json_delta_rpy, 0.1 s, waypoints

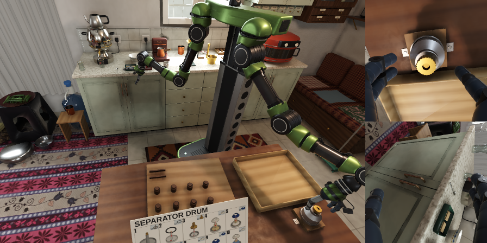R 445 -647 152, 50 -60 -62, 40 -47 79, 126, tips 0 -75 146, 12 74 147, -12 74 147. L 102 844 123, -1 4 -100, 86 -51 -3, 87, tips 0 53 146, 12 -51 147, -12 -52 147. Base. Camera 862 849 902, -43 -64 -64, -86 51 6

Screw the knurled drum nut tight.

{"right": {"position": {"x": 0.0, "y": 0.1, "z": 0.1}, "rotation": {"roll": 0.1, "pitch": -0.1, "yaw": 0.1}, "index": {"index_x": 0.0, "index_y": -0.1, "index_z": 0.0}, "middle": {"middle_x": 0.0, "middle_y": -0.1, "middle_z": 0.0}}, "left": {"position": {"x": -0.8, "y": -6.3, "z": 29.1}, "rotation": {"roll": 0.1, "pitch": -0.4, "yaw": 20.5}, "grip": 0.71, "thumb": {"thumb_x": 0.0, "thumb_y": 1.1, "thumb_z": -0.1}, "index": {"index_x": 0.0, "index_y": -1.3, "index_z": -0.2}, "middle": {"middle_x": 0.0, "middle_y": -1.3, "middle_z": -0.2}}, "base": {"forward": -0.6, "left": 0.1, "turn_left": 0.0}}
